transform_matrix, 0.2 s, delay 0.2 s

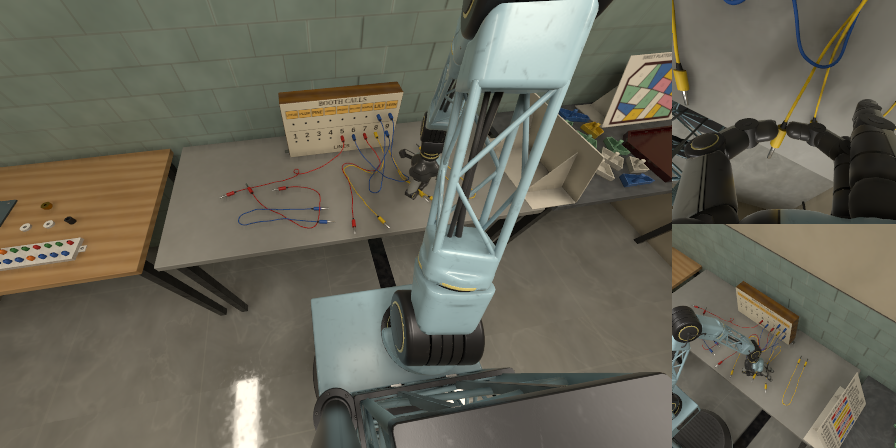R 542 -198 74, -3 -9 -100, 62 -79 5, 9, tips 0 -19 157, 30 103 174, 0 13 160, -30 95 176. Base. Camera 8 194 781, 52 -8 -85, -14 -99 0
matrix: 0.788 0.616 -0.026 0.542 0.611 -0.786 -0.090 -0.198 -0.076 0.055 -0.996 0.074; gripper: 0.009; thumb: 0.000 -0.019 0.157; index: 0.030 0.103 0.174; middle: 0.000 0.013 0.160; ring: -0.030 0.095 0.176
base: 0.000 0.000 0.000

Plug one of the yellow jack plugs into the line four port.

matrix: 0.413 0.910 -0.044 0.565 0.894 -0.414 -0.169 -0.195 -0.172 0.030 -0.985 0.147; gripper: 0.000; thumb: 0.000 -0.011 0.153; index: 0.030 0.108 0.170; middle: 0.000 -0.001 0.153; ring: -0.030 0.095 0.177
